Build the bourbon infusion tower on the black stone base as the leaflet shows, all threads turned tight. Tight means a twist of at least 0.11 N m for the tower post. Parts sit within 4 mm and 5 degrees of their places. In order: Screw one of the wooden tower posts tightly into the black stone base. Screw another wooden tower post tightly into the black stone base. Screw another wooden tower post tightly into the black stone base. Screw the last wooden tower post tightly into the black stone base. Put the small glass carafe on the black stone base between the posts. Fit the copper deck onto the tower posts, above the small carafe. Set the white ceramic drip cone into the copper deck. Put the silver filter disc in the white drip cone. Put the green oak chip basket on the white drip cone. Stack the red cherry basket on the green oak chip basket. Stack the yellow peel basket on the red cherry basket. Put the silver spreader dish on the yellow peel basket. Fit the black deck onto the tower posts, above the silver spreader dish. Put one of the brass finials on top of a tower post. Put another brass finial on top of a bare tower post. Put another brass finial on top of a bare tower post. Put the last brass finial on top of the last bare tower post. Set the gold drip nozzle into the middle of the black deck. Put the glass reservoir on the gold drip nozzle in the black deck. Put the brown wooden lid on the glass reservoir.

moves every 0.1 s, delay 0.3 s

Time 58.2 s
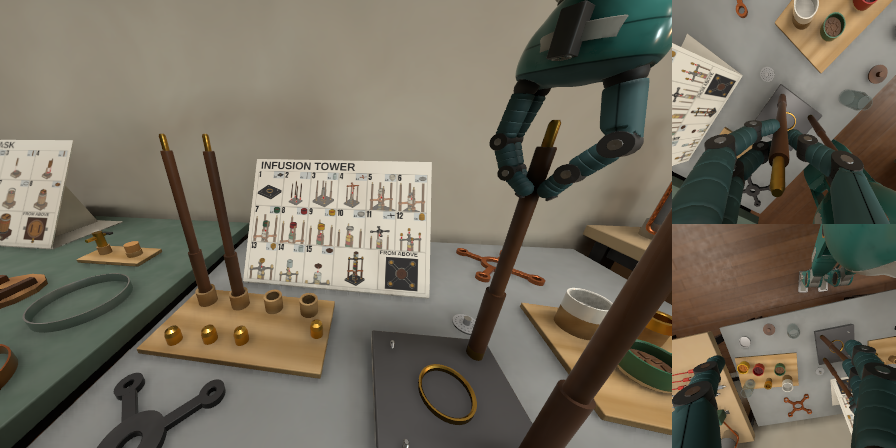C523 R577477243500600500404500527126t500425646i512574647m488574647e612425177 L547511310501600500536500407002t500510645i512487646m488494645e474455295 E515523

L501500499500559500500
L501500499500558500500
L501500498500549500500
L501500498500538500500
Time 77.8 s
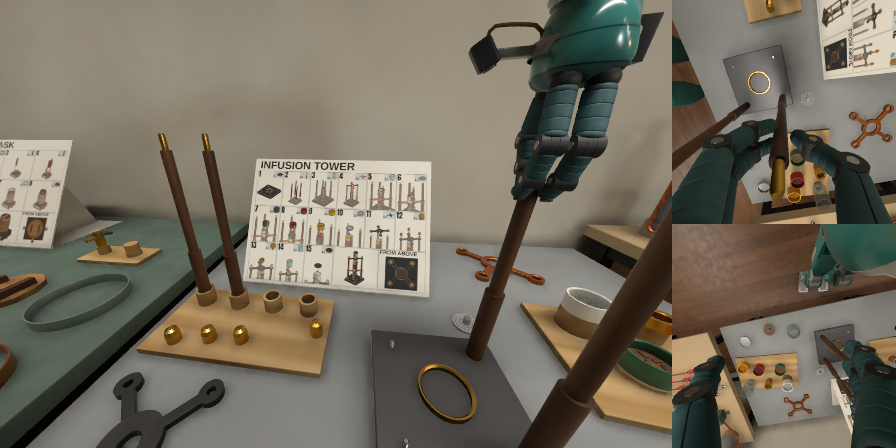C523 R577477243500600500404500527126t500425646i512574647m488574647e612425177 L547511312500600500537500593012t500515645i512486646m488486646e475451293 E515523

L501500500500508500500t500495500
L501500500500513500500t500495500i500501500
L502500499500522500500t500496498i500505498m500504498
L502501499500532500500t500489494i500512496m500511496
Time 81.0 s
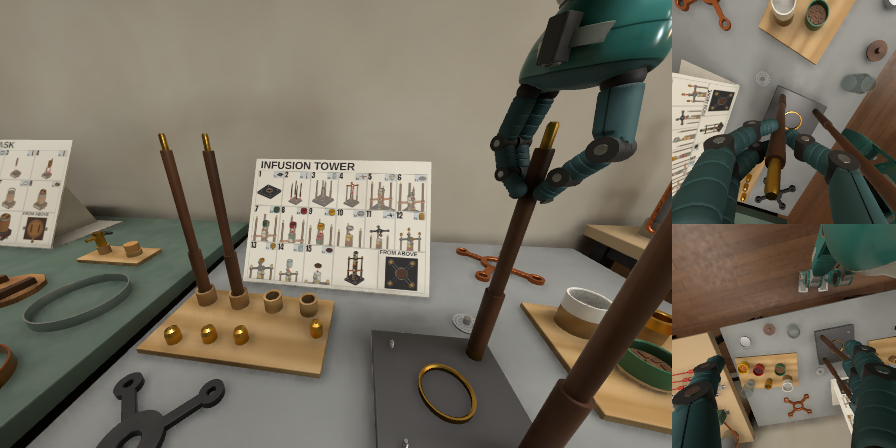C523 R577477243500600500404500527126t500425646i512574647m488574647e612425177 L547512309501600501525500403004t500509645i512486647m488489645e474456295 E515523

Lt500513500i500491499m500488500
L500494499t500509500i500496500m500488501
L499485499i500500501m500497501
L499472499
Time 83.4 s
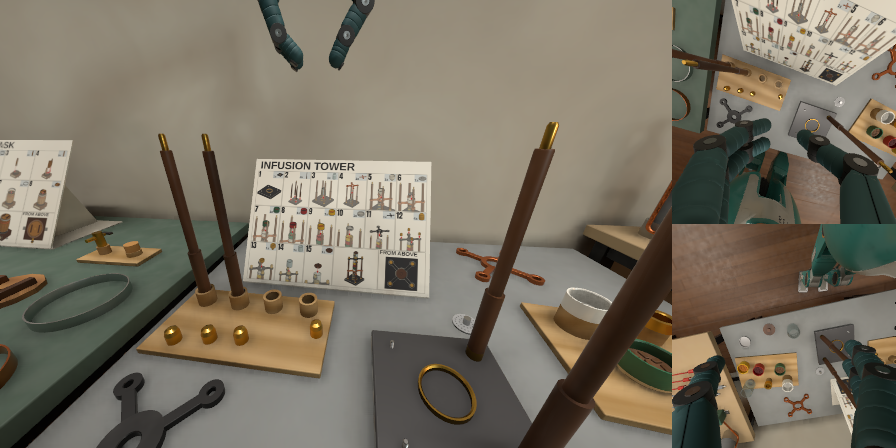C523 R577477243500600500404500526126t500425646i512574647m488574647e612426177 L487479327500600501597499522028t500523645i512478647m488477646e421435299 E515523

L453510514500467501500
L453513514500469500500
L455518514500473500500
L465521511500479500500e479505490
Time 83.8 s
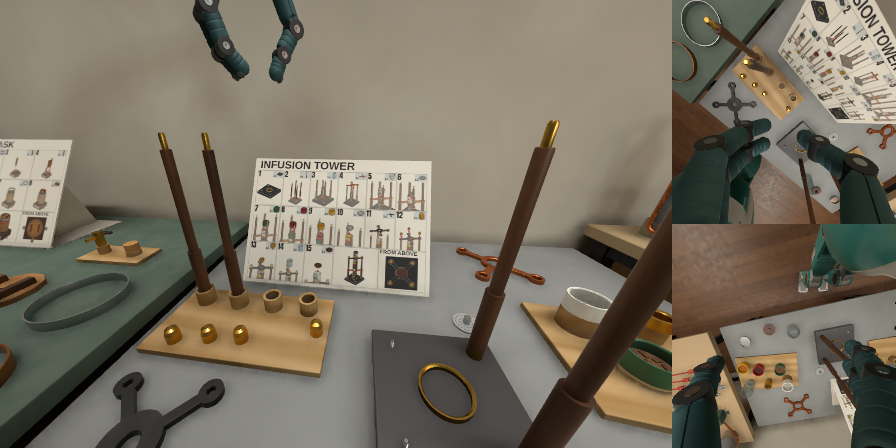C523 R577477243500600500404500527126t500425646i512574647m488574647e612426177 L469482333500600500576500565028t500523645i512478647m488477646e407436296 E515523

L479520506500487500500
L491514502500493500500
hold
L500501501
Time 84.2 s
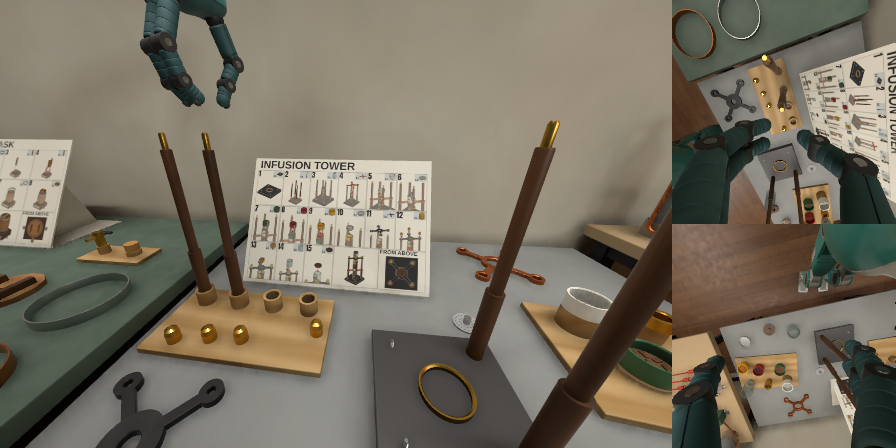C523 R577477243500600500404500527126t500425646i512574647m488574647e612426177 L451489338500600500544500590028t500523645i512478647m488477646e395440291 E515523

hold
L500500500
L501505500
L501512501
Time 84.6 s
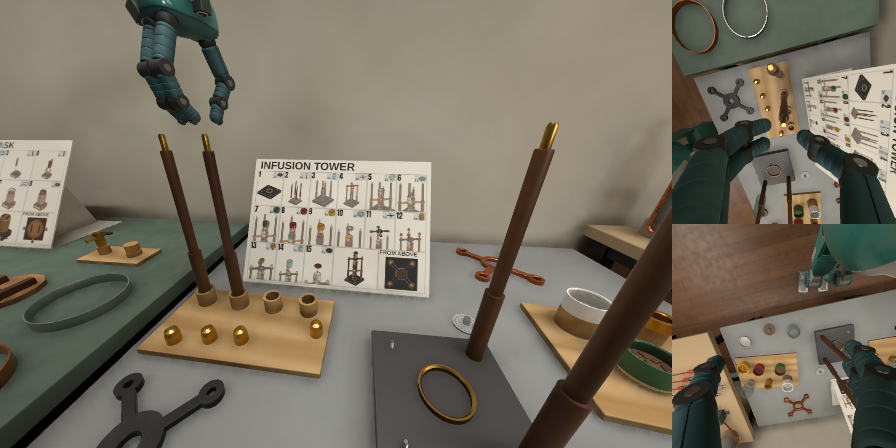C523 R577477243500600500404500527126t500425646i512574647m488574647e612425177 L448493339500600500538500593028t500523645i512478647m488477646e393441290 E515523

L500520501501500501500
L500527501
L500531501
L500532501
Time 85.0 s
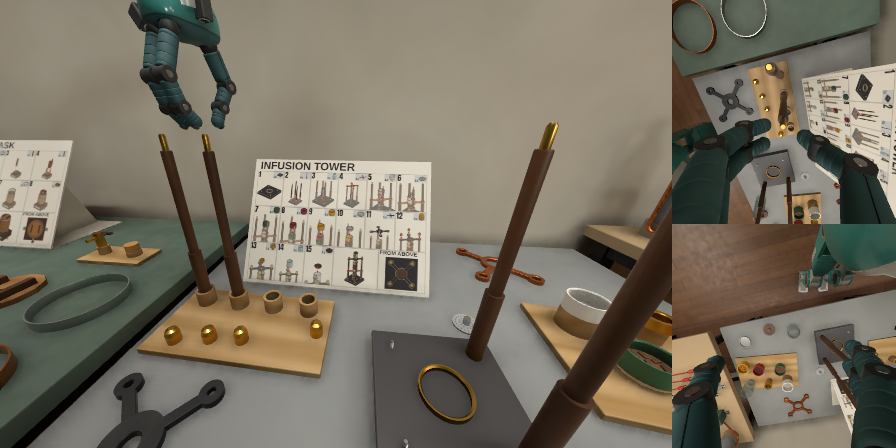C523 R577477243500600500404500527126t500425646i512574647m488574647e612425177 L449496339500600500538500593028t500523645i512478647m488477646e393442291 E515523

L500528501
L500522500
L500513499
L500505500
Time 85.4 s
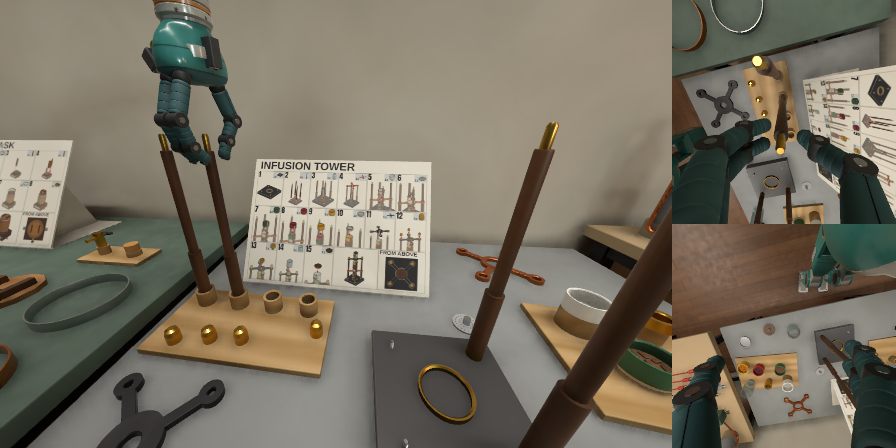C523 R577477243500600500404500527126t500425646i512574647m488574647e612425177 L448508340499600501538500593028t500523645i512478647m488477646e393446292 E515523

hold
hold
Li500501500
L499500499t500496500i500505500m500505500
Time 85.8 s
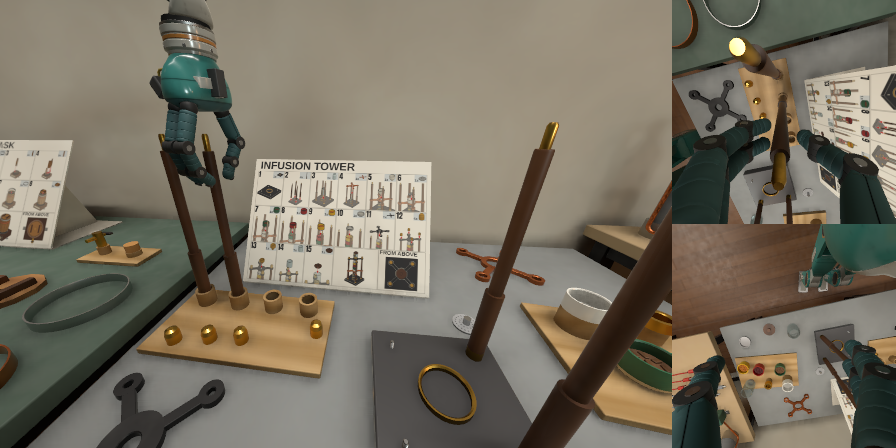C523 R577477243500600500404500527126t500425646i512574647m488574647e612425177 L448514340499600501538500593028t500523645i512478647m488477646e393449293 E515523

Li500505500
L499500500t500496500i500505500m500505500
Lt500496500i500505500m500505500
Lt500496500i500505500m500505500
Lt500496500i500505500m500505500
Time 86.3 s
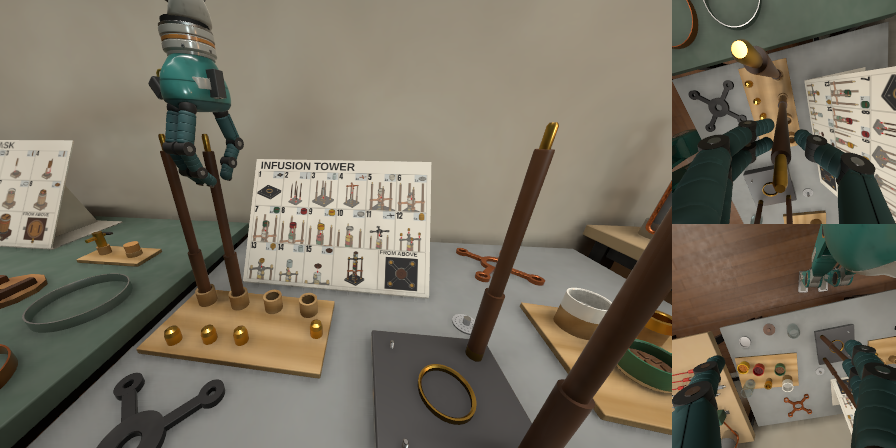C523 R577477243500600500404500527126t500425646i512574647m488574647e612425177 L448515340499600501538500593020t500519645i512482647m488481646e392449292 E515523

Lt500496501i500505500m500505500
Lt500496501m500504500
Lt500499500i500502499m500501500
Lt500493496i500507497m500505498
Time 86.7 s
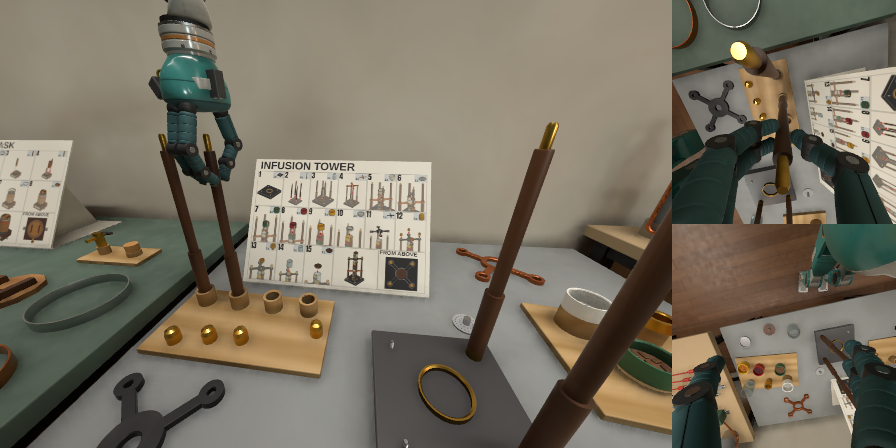C523 R577477243500600500404500527126t500425646i512574647m488574647e612425177 L448515340499600501538500593011t500515645i512487647m488487647e392449292 E515523

Lt500486492i500512494m500510495
Lt500486493i500512495m500510495
Lt500490495i500510496m500507497
Lt500488494i500512495m500507497
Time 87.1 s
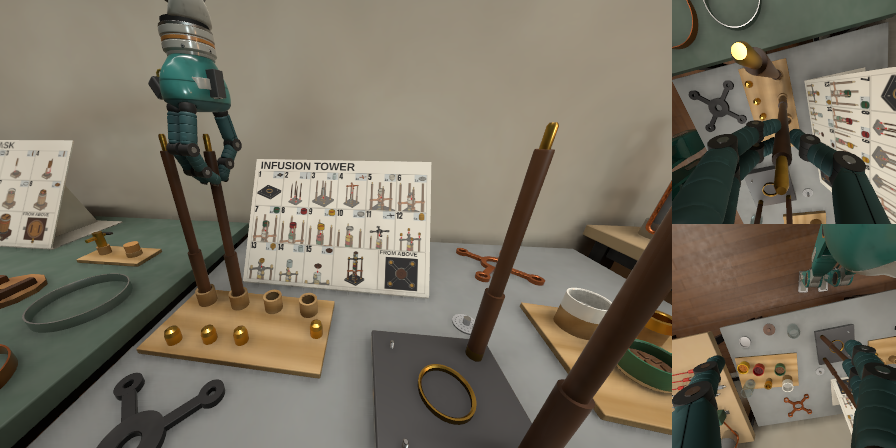C523 R577477243500600500404500527126t500425646i512574647m488574647e612425177 L448515340499600501538500593006t500513645i512489647m488490646e392449292 E515523

Lt500487494i500513495m500508497
L500498500t500486494
L500490500t500487494
L500481500499500500500
L502473498499499500500t500488495i500512495m500506498
L506469494499497500500
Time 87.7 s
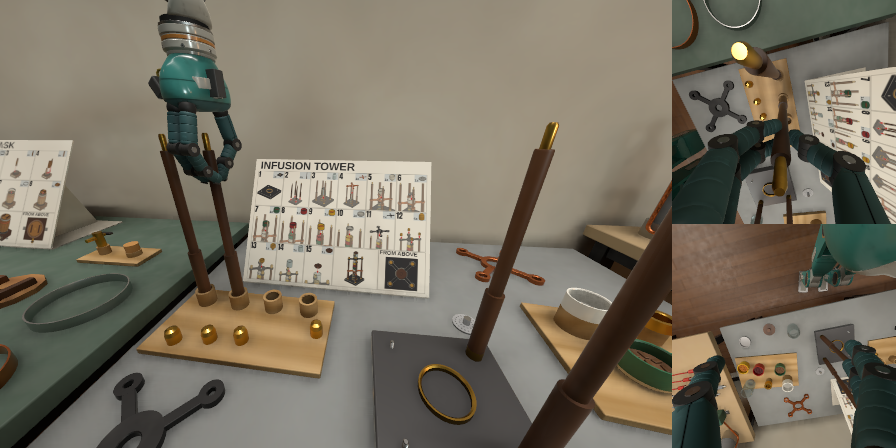C523 R577477243500600500404500527126t500425646i512574647m488574647e612425177 L448514340499600500538500593004t500512644i512490646m488492645e392449292 E515523

L517470485499494500500t500486493i500514494m500508496
L528475476499490500500t500484492i500515493m500510495e511484501
L537481468500485500500i500516493e515483502
L542484463500481500500m500510496
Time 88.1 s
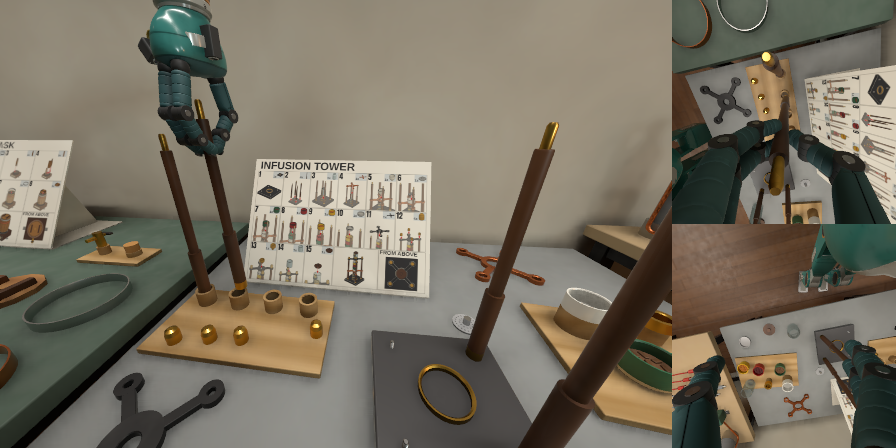C523 R577477243500600500404500527126t500425646i512574647m488574647e612425177 L450502338500600499535501594004t500512644i512490646m488491646e393445292 E515523

L545486460499479500500m500509496
L545488460499477500500
L545489461499476499500
L545489461499476499500e530482503
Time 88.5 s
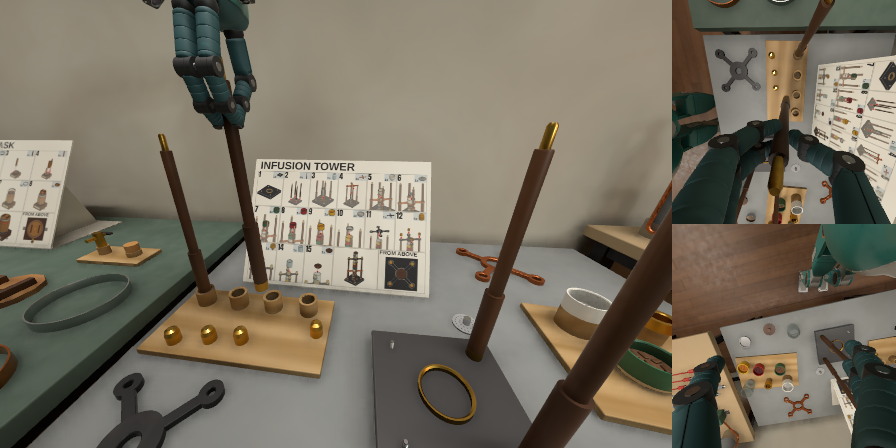C523 R577477243500600500404500526126t500425646i512574647m488574647e612425177 L466494323500600499512501599003t500511644i512490646m488492645e399439292 E515523

L545492461499476499500e534482502
L546495461499476499500e537484501
L547499462499478498500e541486500
L546504464499480499500
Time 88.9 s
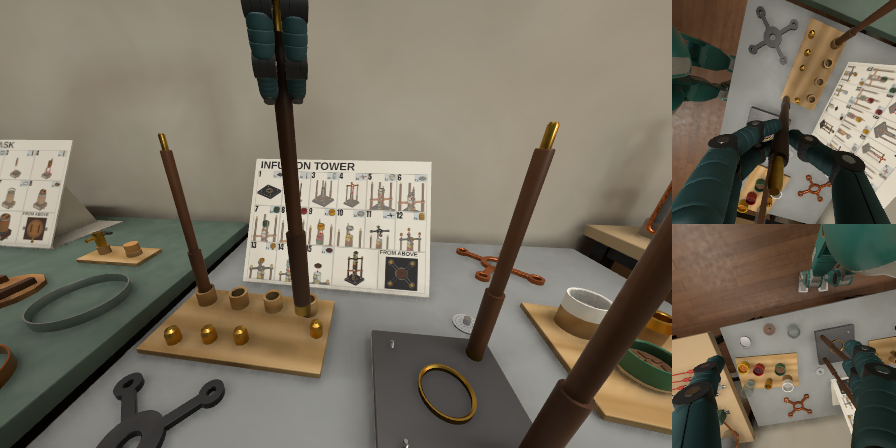C523 R577477243500600499404500527126t500425646i512574647m488574647e612425177 L486489306500600497477503597003t500511644i512490646m488492645e411432295 E515523

L541511469499483499500
L534517475499487498500
L520523484499492499500
L508525492499496499500
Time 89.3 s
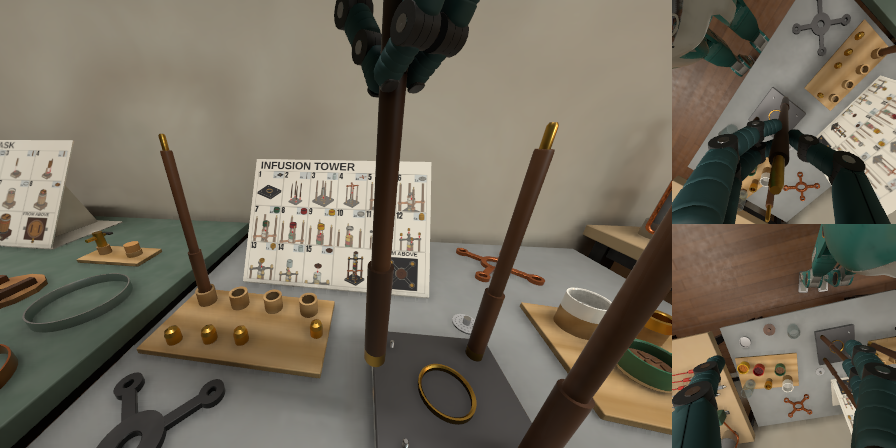C523 R577477243500600499404500527126t500425646i512574647m488574647e612425177 L506490290502600497448504585003t500511644i512490646m488492645e429426295 E515523

L502520498
L500513500
L500508500
L500507500
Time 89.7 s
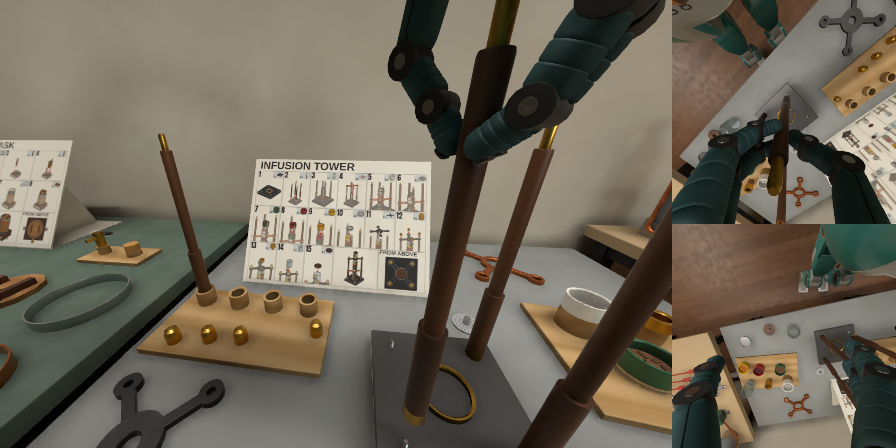C523 R577477243500600500404500527126t500425646i512574647m488574647e612425177 L513500285503600496439505579003t500511644i512490646m488492645e440427296 E515523

L500508500
L500507501
L500504501m500508497
L500501500
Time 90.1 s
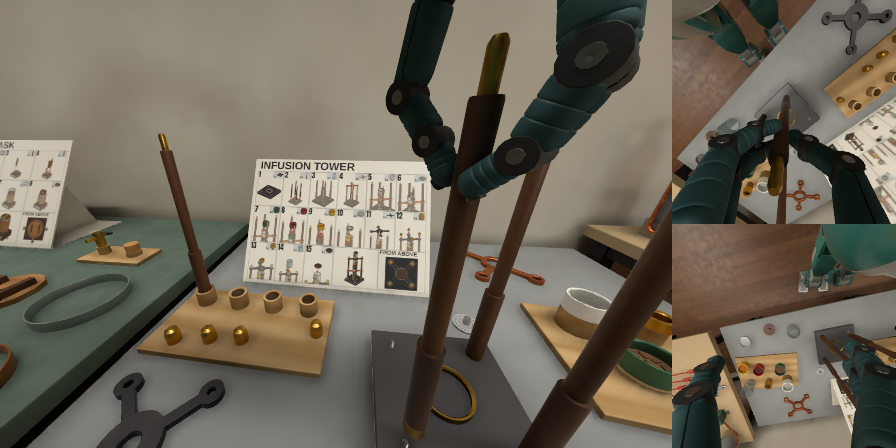C523 R577477243500600500404500527126t500425646i512574647m488574647e612425177 L513504285503600496439505579003t500511644i512490646m488492645e440429297 E515523

hold
hold
L500500500
L500501500499499501500
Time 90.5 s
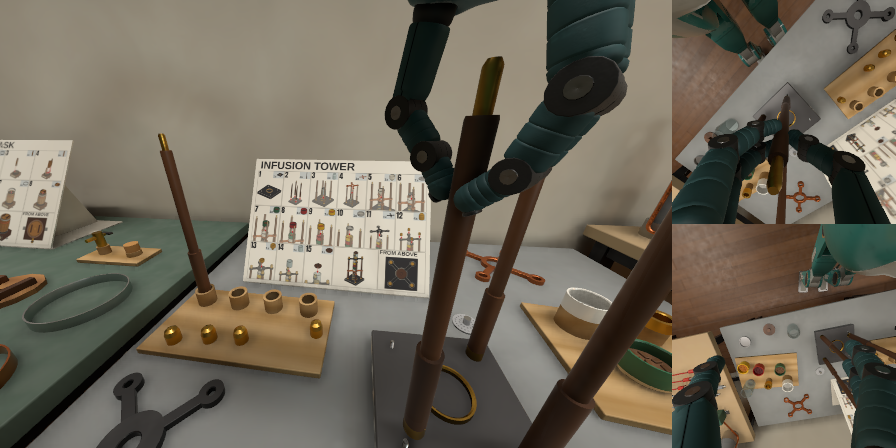C523 R577477243500600500404500527126t500425646i512574647m488574647e612425177 L513506285503600496439505579003t500511644i512490646m488492645e440430297 E515523

L499502499
L499503499499500502500
hold
L500502500499500501500
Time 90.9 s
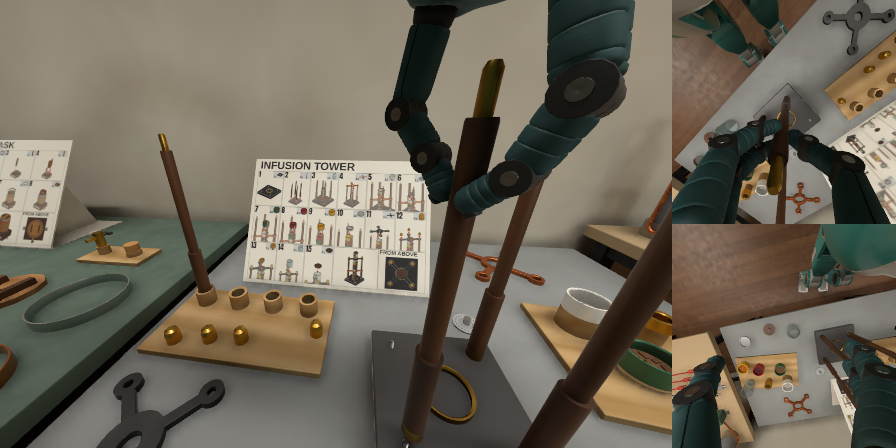C523 R577477243500600500404500527126t500425646i512574647m488574647e612425177 L513506285503600495439505579003t500511644i512490646m488492645e441431297 E515523

L499502500
L499502500
L500501500
L500501499
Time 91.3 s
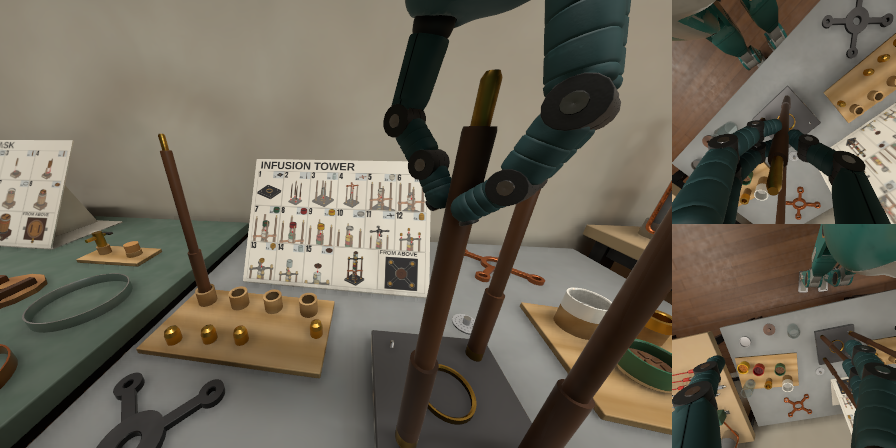C523 R577477243500600500404500527126t500425646i512574647m488574647e612425177 L513507284501600494438505578003t500511644i512490646m488492645e442431298 E515523

hold
L500500500
hold
hold
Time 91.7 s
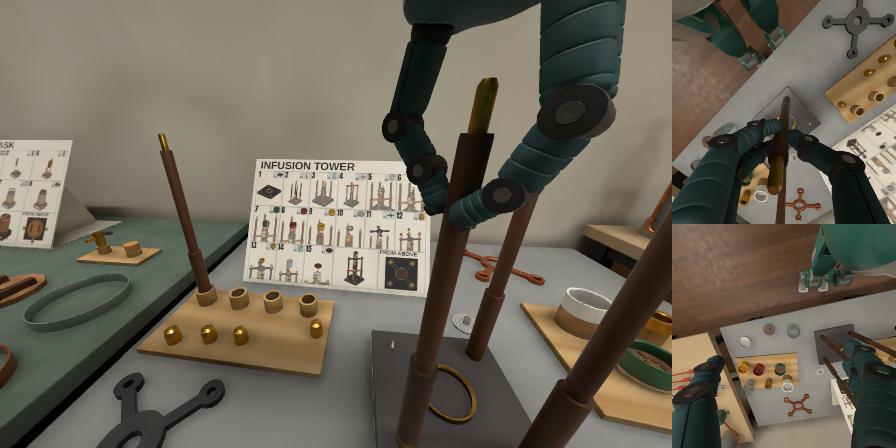C523 R577477243500600500404500527126t500425646i512574647m488574647e612425177 L513508284501600494438505579003t500511644i512490646m488492645e442432298 E515523

hold
L502500501
L503501502i500517492
L503502501
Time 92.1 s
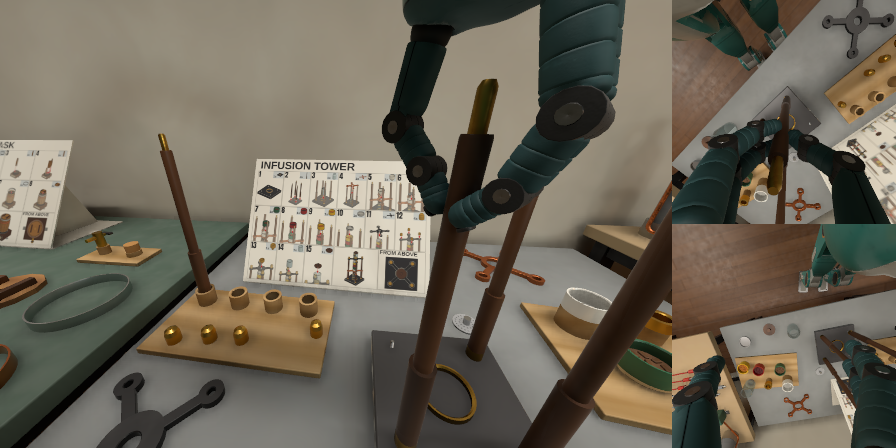C523 R577477243500600500404500527126t500425646i512574647m488574647e612425177 L513508284501600494438505578003t500511644i512490646m488492645e442432298 E515523

L501502500
L500503500
L500504500
L500505500
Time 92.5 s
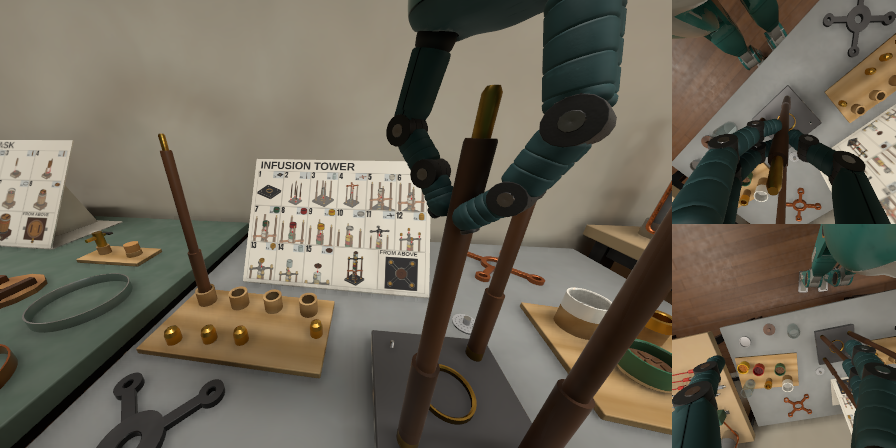C523 R577477243500600500404500527126t500425646i512574647m488574647e612425177 L514508285501600494438505579003t500511644i512490646m488492645e443432298 E515523

L500506500
L500506500
L500504500
L502499501m500505498
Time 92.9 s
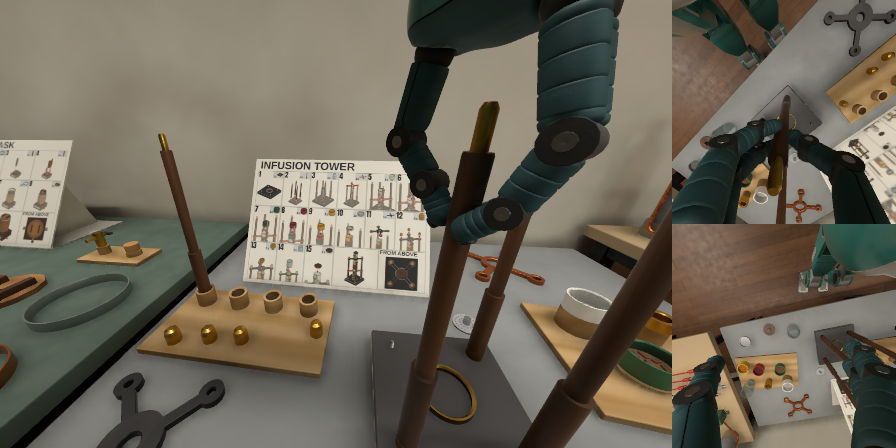C523 R577477243500600500404500527126t500425646i512574647m488574647e612425177 L514510285501600494438505579003t500511644i512490646m488492645e443433298 E515523

hold
L502500501500500500500
hold
hold
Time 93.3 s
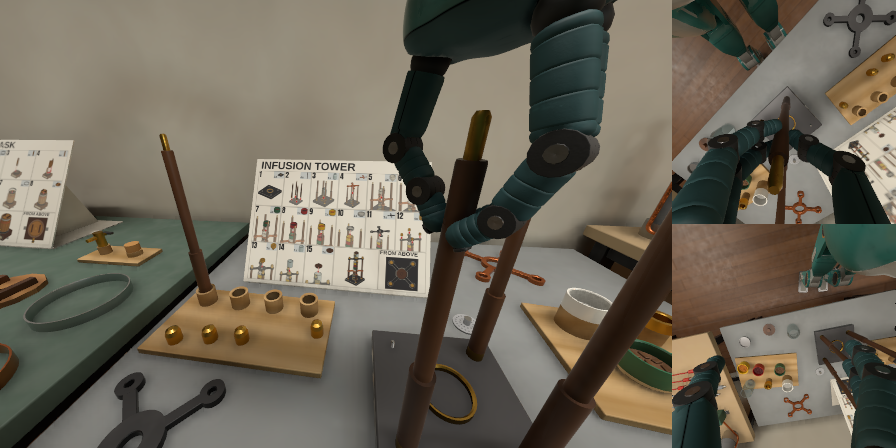C523 R577477243500600500404500527126t500425646i512574647m488574647e612425177 L513511285501600494438505579003t500511644i512490646m488493645e443433299 E515523

hold
L503500500501506499500t500485493i500516493m500505498
L502500499502514499500t500486494i500515494m500504499
L502500499502526499500t500487494i500514494m500503499
L503500500502536500500t500488494i500513494
